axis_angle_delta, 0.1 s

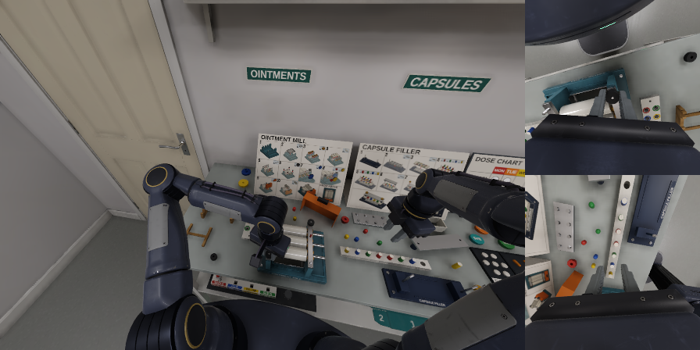R 412 -340 174, 0 0 -100, -97 -26 0, 31. L 300 38 116, 0 0 -100, 34 94 0, 24. Base. Camera 54 14 707, 71 13 -69, 18 -98 0

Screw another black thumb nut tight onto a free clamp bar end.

right position: 0.0 0.0 0.0; rotation: -0.90 0.44 0.04 0.1
left position: 0.1 0.1 0.0; rotation: 0.00 0.00 -1.00 11.3; gripper: 0.0
base: 0.0 0.0 0.0
